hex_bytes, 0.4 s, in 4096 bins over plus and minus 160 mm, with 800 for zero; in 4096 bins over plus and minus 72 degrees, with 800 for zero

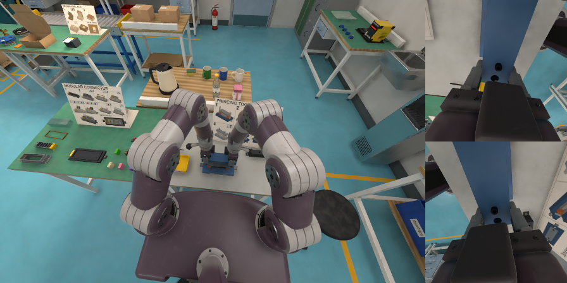R 108 788 381, 0 100 0, 10 0 99, 56. L -35 786 396, 0 100 0, -10 0 -99, 56. Base. Camera 913, 0 84 54, 100 0 0

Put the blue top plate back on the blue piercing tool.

8047FB8DB8008008008317FB8038E0800800800833800800800
